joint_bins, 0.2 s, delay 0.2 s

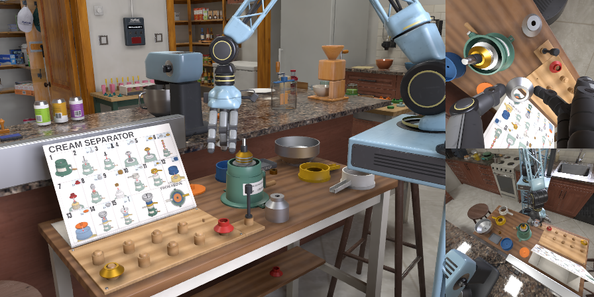R joints -3 27 22 117 -13 38 -93, 588 214 227, -1 3 -100, -59 81 3, 54, tips 0 -40 176, 30 115 165, 0 38 178, -30 113 166. Torso joints 563. Base. Camera -263 1158 573, 65 -71 -28, -74 -67 -3

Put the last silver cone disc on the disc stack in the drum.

142 126 126 130 128 127 115 66 128 128 128 128 128 128 128 128 128 128 128 128 128 128 128 128
